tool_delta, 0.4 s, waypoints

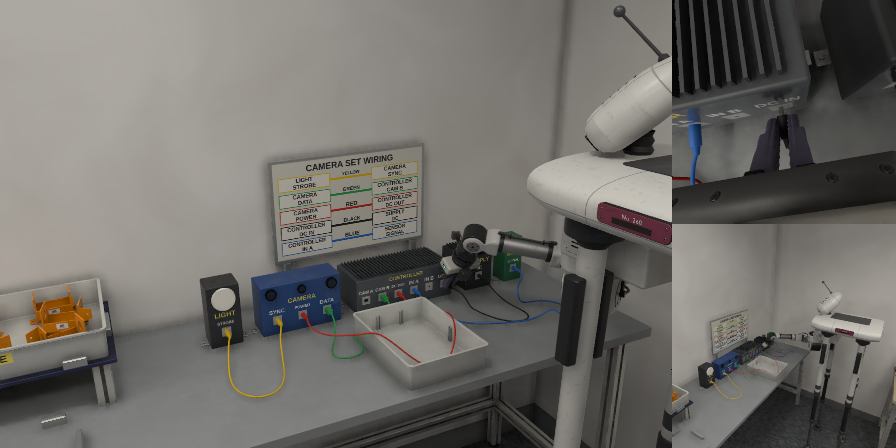R 321 783 1710, -22 84 50, 91 0 40, 11. Base. Camera 838, -1 32 95, 100 3 0

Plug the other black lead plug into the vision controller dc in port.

R511501508500500500489 B500500500
